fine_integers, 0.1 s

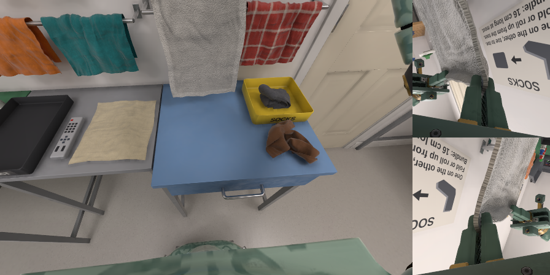R 671 -124 1267, 48 85 -21, -80 34 -49, 3. L 677 73 1265, 48 -85 -20, 80 34 49, 3. Base. Head -5 55. Camera 172 -6 1282, 57 -5 -82, -9 -100 0
67136,-12360,126699,-12757,12608,3789,288,67670,7308,126474,12726,12563,-3793,288,0,0,0,-871,9611

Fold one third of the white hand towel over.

67640,-12522,126743,-12643,12672,3742,0,68070,7299,126550,12581,12674,-3849,0,3,-1,-2,-873,9611
